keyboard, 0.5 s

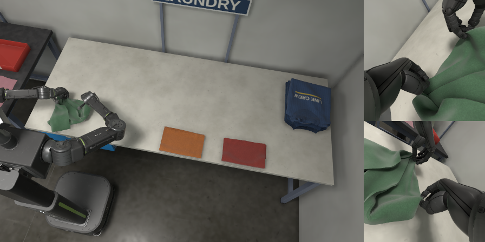R -587 1595 932, 0 100 0, -61 0 79, 0, tips 14 40 101, 20 52 106, 4 42 102, -11 43 103, -23 45 92. L -739 1599 975, 0 100 0, -48 0 -88, 0, tips 14 -37 101, 16 -51 105, 3 -49 104, -10 -45 103, -23 -46 92. Base. Camera 2467, 2 89 45, 100 -2 0

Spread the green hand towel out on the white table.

R> r24 s2 e2 L> r26 s4 x1
